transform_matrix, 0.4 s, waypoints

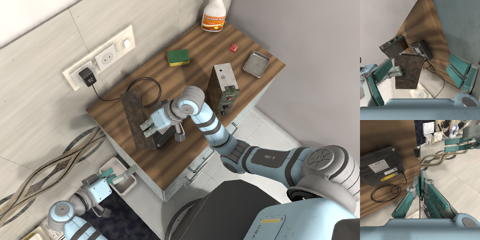R 480 -140 186, 42 36 -83, 22 85 48, 1. L 467 5 127, -8 -85 -52, 54 40 -74, 120. Camera 247 53 952, 20 -34 -92, -80 -59 4
right matrix: -0.878 0.223 0.425 0.480 0.389 0.848 0.360 -0.140 -0.280 0.482 -0.830 0.186; gripper: 0.001
left matrix: -0.834 0.545 -0.084 0.467 0.345 0.398 -0.850 0.005 -0.430 -0.738 -0.520 0.127; gripper: 0.120

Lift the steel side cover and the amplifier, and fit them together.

right matrix: -0.931 0.230 0.284 0.474 0.350 0.785 0.511 -0.081 -0.105 0.575 -0.811 0.151; gripper: 0.000
left matrix: -0.836 0.542 -0.084 0.468 0.344 0.398 -0.851 0.005 -0.428 -0.740 -0.519 0.127
